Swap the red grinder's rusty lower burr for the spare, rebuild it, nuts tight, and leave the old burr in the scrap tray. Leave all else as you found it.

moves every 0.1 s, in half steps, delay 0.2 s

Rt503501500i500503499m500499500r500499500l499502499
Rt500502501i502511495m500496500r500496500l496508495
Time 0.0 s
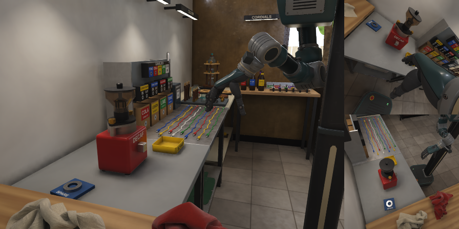C514 R543546443500600500414500552096t515488623i521606624m504606625r487607622l472604602e628522478

Ri503509496l495506496
Ri503509496r500498500l495505496
Ri502508495l496505495
Ri501508495
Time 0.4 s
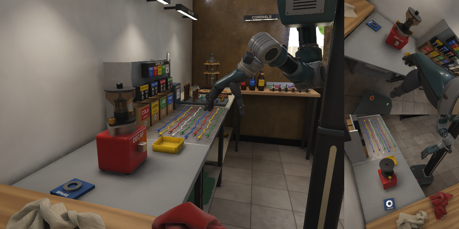C514 R543546443500600500414500552096t515490624i524613621m504603625r488603622l467610599e628522478

Ri501508495l498506495
Ri501508495l498506495
Ri501508495l498506495
Ri500508494l498505495
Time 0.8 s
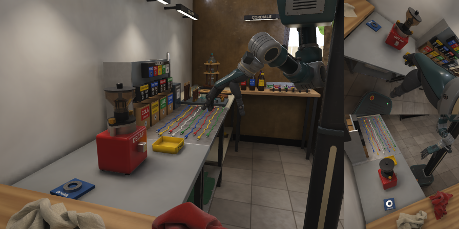C514 R543546443500600500414500552096t515490624i525620617m504603625r488603622l465614595e628522478

Ri500508494l498505494
Ri501508494l498505494
Ri501508494l498505494
Ri501508494l498505494
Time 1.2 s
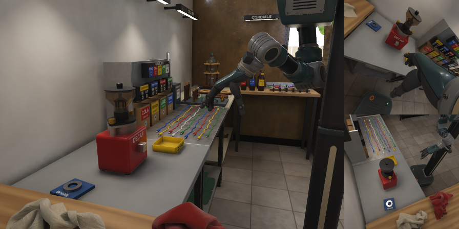C514 R543546443500600500414500552096t515490624i525626613m504603625r488603622l463619591e628522478

Ri501507494l498505494
R497504503500498500500i501507493l499504495
R492512506499494497500i501507493
R484520511497490497500i501508491l500500499
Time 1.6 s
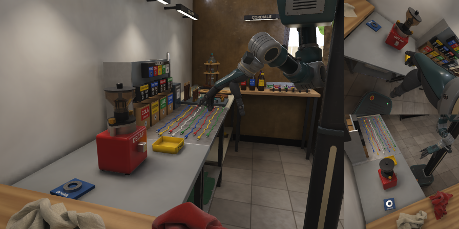C514 R543546443500600500414500551096t515490624i526635606m504603625r488603622l461624585e627522478

R478526516495486496500
R473530523493482496500i500503496l500499501
R465530528491478495500
R459530535491478497500
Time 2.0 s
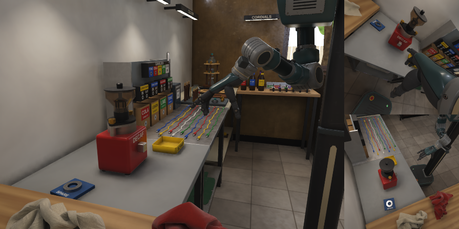C514 R539550445503600497410504544096t515490624i527643598m504603625r488603622l461624584e626523481

R452528543487476500500
R445522551484476503500
R439514562481478506500
R435508573478484507500
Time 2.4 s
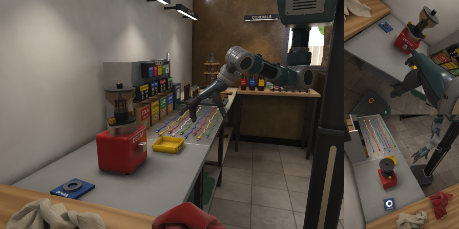C514 R530557453506599490404509528096t515490624i527643597m504602625r488603622l461624585e622525490

R436504590475492506500e479502563
R443502612471502505500e488500555
R455502628467512504500e499500548
R466496638465520505500e506498544
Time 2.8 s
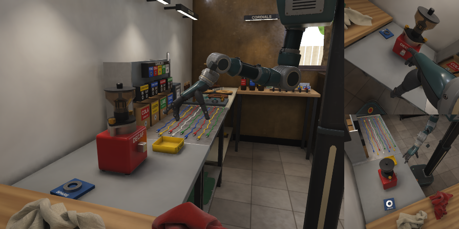C514 R517558470504597474402508517096t515490624i527643597m504602625r488603622l461624585e616526503

R474486645463524509500e507498542
R478474653464528513500e509496541
R482462661464530519500e507496541
R487448664466530525500e508496539
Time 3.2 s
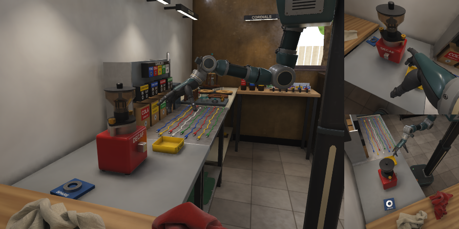C514 R509556499494587451405509529096t515490624i527643597m504602625r488603622l461624585e616526513

R496436668471532528500e508494539
R504426668476532532500e509494537
R516422666478532535500e509494535
R525420656482532536500e509494530
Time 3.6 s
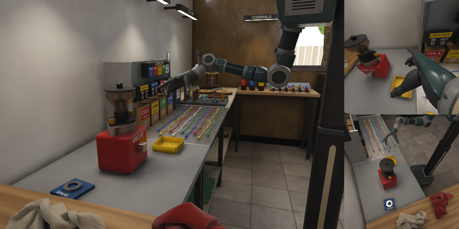C514 R506542539462567437414500551096t515490624i527643597m504602625r488603622l461624585e619524524

R535418647486530535500e507492528
R541420634488528534500
R546424621492526531500
R547432605493524527500
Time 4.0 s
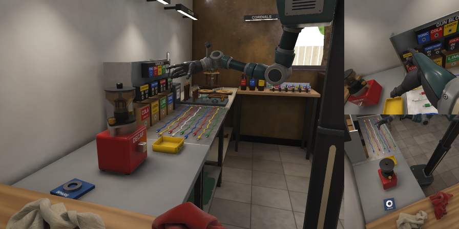C514 R511524571434547441429486569096t515490624i527643597m504602625r488603622l461624585e621523530

R545440587494520523500
R537452565497516520500
R530464548499512516500
R520476528499508510500
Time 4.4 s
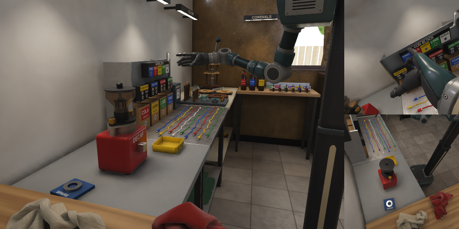C514 R519512590420533450442478578096t515490624i527643597m504602625r488603622l461624585e622522533

R511486512
hold
hold
hold
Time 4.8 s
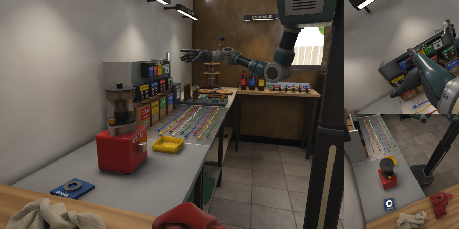C514 R523508596416528453447475581096t515490624i527643597m504602625r488603622l461624585e623521534

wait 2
R500498494
R501498492
hold
R501498496
hold
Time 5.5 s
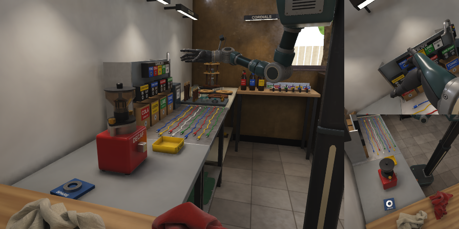C514 R523507595416528453447475581096t515490624i527643597m504602625r488603622l461624585e623521534

hold
B499505502
B497516507
B495529512
B493540517
B491550521
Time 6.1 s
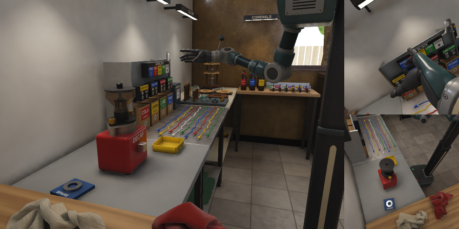C514 R521508593416528453446476581096t515490624i527643597m504602625r488603622l461624585e621521532

B489558524
B488563526
B487565527
B487565527
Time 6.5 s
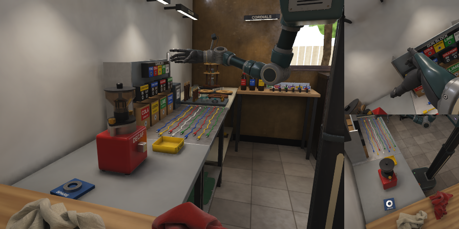C514 R504507563420528447441475577096t515490624i527643597m504602625r488603622l461624585e607522506

B488563526
B489558525
B490552522
B492543519
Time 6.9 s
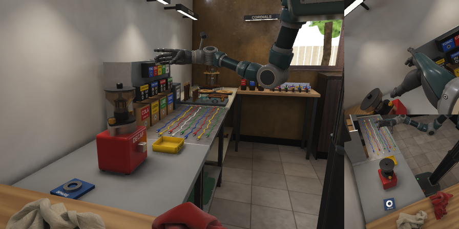C514 R489507532424528442436475572096t515490624i527643597m504602625r488603622l461624585e597521486

B494533514
B497521509
B499509504
hold
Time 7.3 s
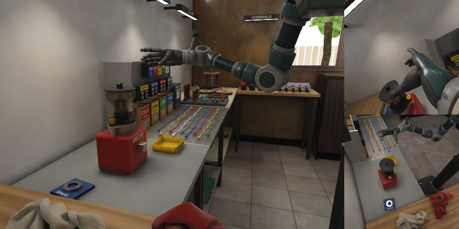C514 R478507504427528437431475568096t515490624i527643597m504602625r488603622l461624585e588521464

hold
hold
hold
hold
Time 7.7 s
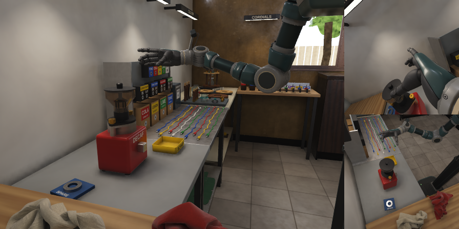C514 R477508504428528437431476568096t515490624i527643597m504602625r488603622l461624585e588521464

hold
hold
hold
hold
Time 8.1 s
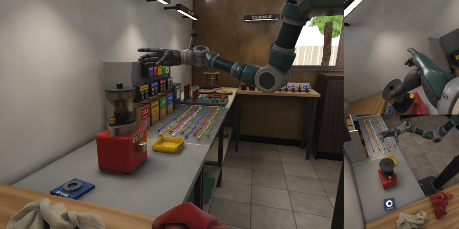C514 R477507503428528437431475568096t515490624i527643597m504602625r488603622l461624585e588521464

hold
R501500496
R501510496e499510502
R501524496e499524502
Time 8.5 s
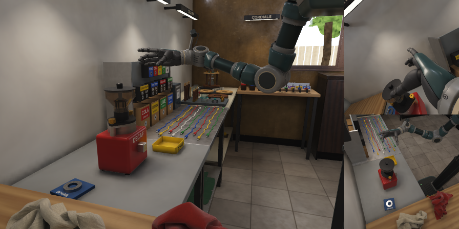C514 R477507503428528437431475568096t515490624i527643597m504602625r488603622l461624585e588521464

R501536496e499538502
R501546498e497544501
R501554498e498546499
R501550496e498544499
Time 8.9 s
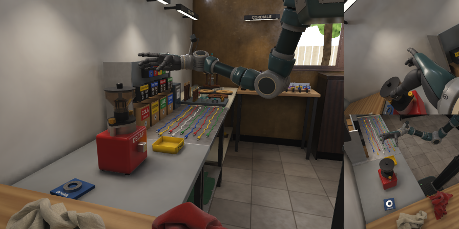C514 R477515503428528437431475568096t515490624i527643597m504602625r488603622l461624585e588528464

R503542497e499542502
R503538497e499542502
R503540499e499542504
R501540498e499542502
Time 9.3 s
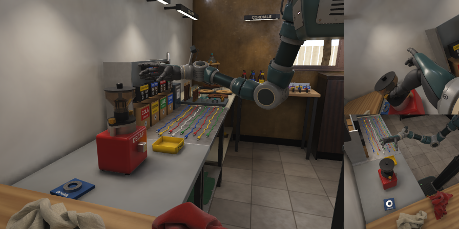C514 R477525503428528437431475568096t515490624i527643597m504602625r488603622l461624585e588538463

R501542498e499542502
R501540496e499542502
R501542496e499542502
R501540496e499542502
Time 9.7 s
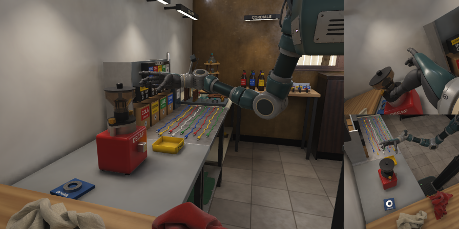C514 R477534503428528437431475568096t515490624i527643597m504602625r488603622l461624585e588547463

R501540496e499542502
R501534498e499542504
R501524498e498536506
hold
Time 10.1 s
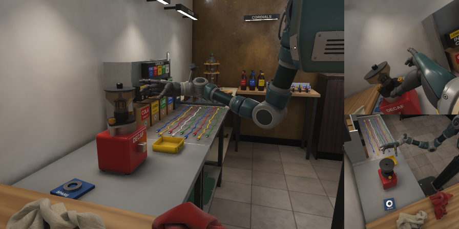C514 R477542503428528437431475568096t515490624i527643597m504602625r488603622l461624585e588554463

hold
hold
hold
hold
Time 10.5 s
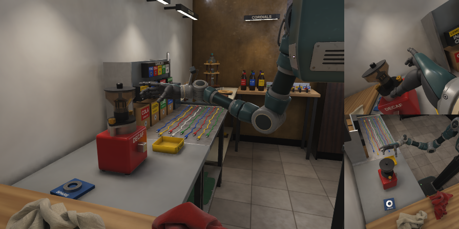C514 R477544503428528437431475568096t515490624i527643597m504602625r488603622l461624585e588558464

R486506485
R470512471
R455516457e485500495
R449518451e486498497
R449516451e484498497
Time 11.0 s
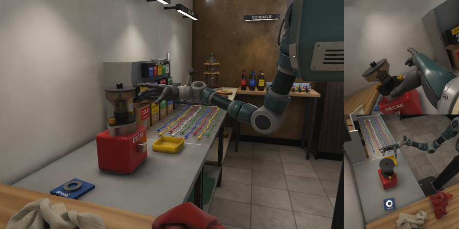C514 R474546501428528437431475568096t515490624i527643597m504602625r488603622l461624585e586558463

R452510454e484496503
R455506459e484496505
R460500463e483494507
R460498461e484494509
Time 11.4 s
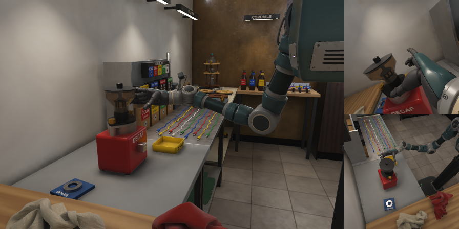C514 R463549491428528437431476568096t515490624i527643597m504602625r488603622l461624585e583558462

R464498463e482494504
R470498469e480496497
R477498475e487496502
R488498485e494496506
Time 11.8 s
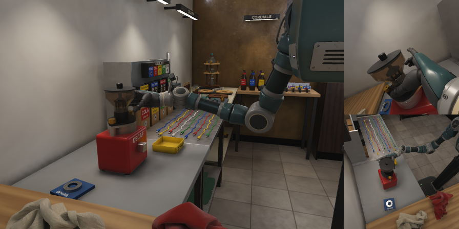C514 R454549483428528437431475568096t515490624i527643597m504602625r488603622l461624585e578557463

R497498495e498498506
Re499500502
hold
hold
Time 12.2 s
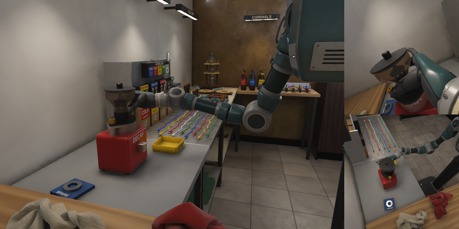C514 R451549481428528437431475568096t515490624i527643597m504602625r488603622l461624585e578556464

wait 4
Rt498502500m500490501r500492501
Rt497512502r498490502
Rt497515503m499491500r498490501
Rt498511502m499491500r499490501
Rm500492500r500491500
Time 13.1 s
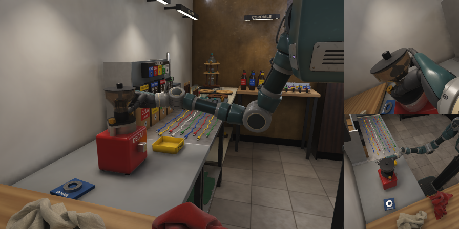C514 R451549481428528437431475568096t513493624i527643597m504595626r487597623l461624585e578556464

Rm500492500r501491500
Rm500493500r501491500
Rt500501500m500493500r501491499
Rt501503500m500493500r500491499
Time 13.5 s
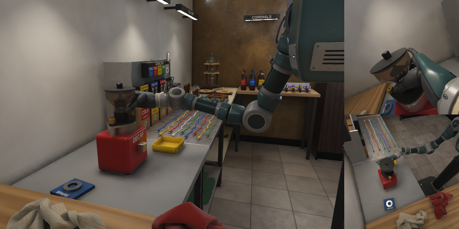C514 R451549481428528437431475568095t511504626i527643597m503585626r486585623l461624585e578556464

Rt501506500m501493500r500491499
Rt502508500m501493500r500492499
Rt502512500m501493499r501494499
Rt502516499r501492498
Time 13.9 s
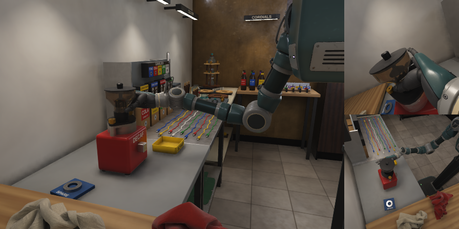C514 R451549481428528437431475568089t512507626i527643597m503578626r487574622l461624585e578556464

Rt499516499r501491498
Rt497514499r501491498
hold
Rt496513499
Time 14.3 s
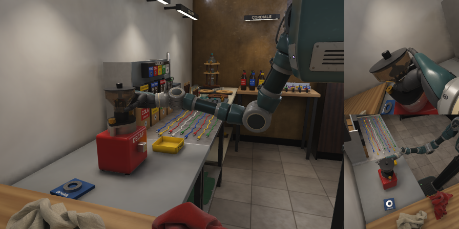C514 R451549481428528437431475568086t514510626i527643597m504578627r487571622l461624585e578556464

hold
hold
R501480496
R502460494
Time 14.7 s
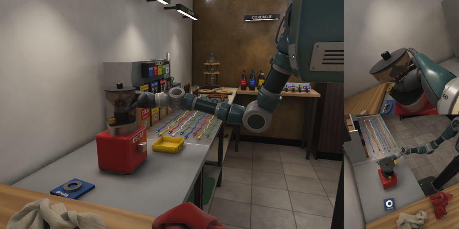C514 R451549481428528437431475568086t512510626i527643597m504578627r487571622l461624585e578556464

R509446480502496501500
R520450460502492501500
R531468434500488500500
R540490414500488500500
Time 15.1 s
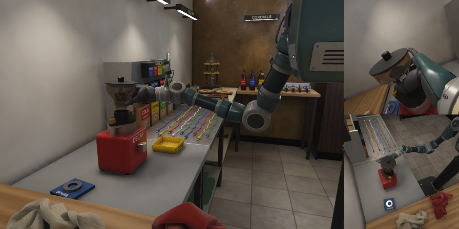C514 R452542478429528436430475567086t511509626i527643597m504577627r487571622l461624585e577556465

R542508407500488500500e546514482
R541516404500488500500e551510492
R542522407500488500500
R542526407500488500500
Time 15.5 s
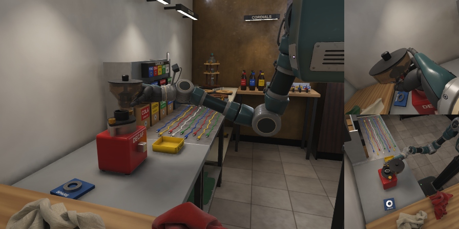C514 R461541458435528429424475560087t511509626i527643597m504577627r487571622l461624585e587559460

R540530408502490501500e546506482
R540532408502490501500e546502495
R540540412500490500500e545502492
R538546414500490500500
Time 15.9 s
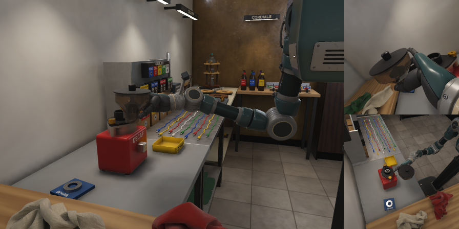C514 R470547439441529425420475554087t511509626i527643597m504577627r487571622l461624585e597561456

R535554417500490500500
R533560420500490500500
R532570431500490500500
R527576438500490500500e509492535
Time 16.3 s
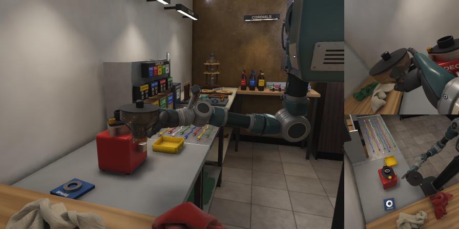C514 R477559421446529421416475548087t511509626i527643597m504577627r487571622l461624585e605561453

R520578454501492498500e502496518
R515576463503494499500e505506472
R512578470e509514425
R511586474500496500500e502514399
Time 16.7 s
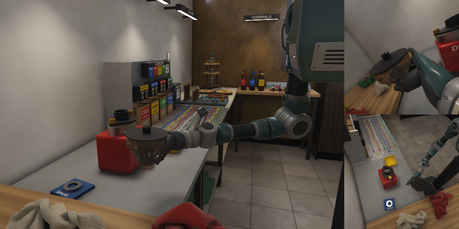C514 R482573412450529418414476544087t511509626i527643597m504577627r487571622l461624585e606560457

R511588480500494500500e492508413
R506578487e483504439
R502560494e481502464
R501542498
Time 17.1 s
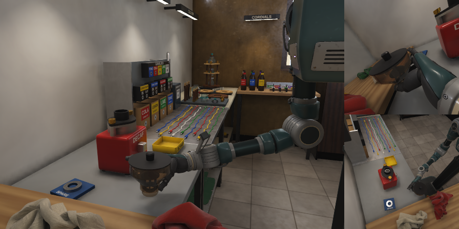C514 R484593407453529417412475541087t511509626i527643597m504577627r487571622l461624585e605563437

R502524501
R503510499
hold
hold
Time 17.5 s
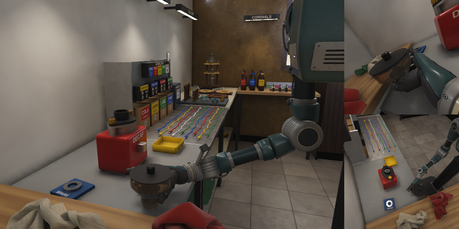C514 R484599407453529417412475541087t511509626i527643597m504577627r487571622l461624585e602563434

hold
R501502498501500496500
R501506498502500494500
R501508498502500494500
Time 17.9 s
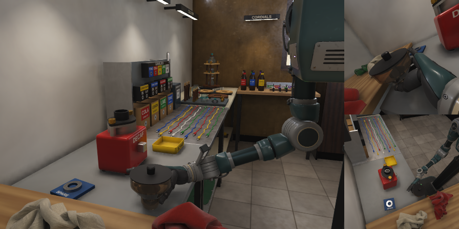C514 R484599407453530417412476541087t511509626i527643597m504577627r487571622l461624585e603563434

R501510496
R501510496
R501510498
R501510498
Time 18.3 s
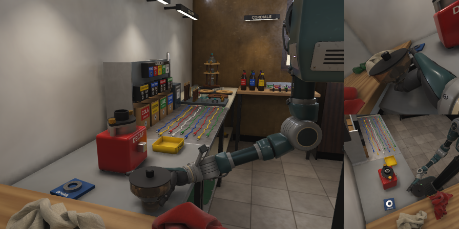C514 R484602407454532417411478541087t511509626i527643597m504577627r487571622l461624585e602563435

R501498498
hold
hold
hold
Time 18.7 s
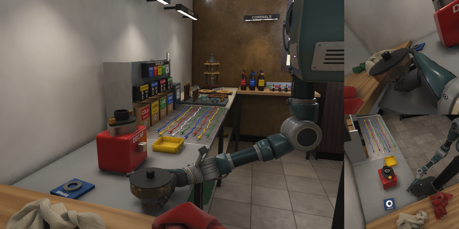C514 R484602407454532417411478540087t511509626i527643597m504577627r487571622l461624585e602563434

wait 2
Rt501509500m500498499r500501500
Rt508496501m500509501r500509501
Rt508500502m501509501r501509501
Rt508502502m501509501r502509501
R501502498t501493499m500510500r501509500
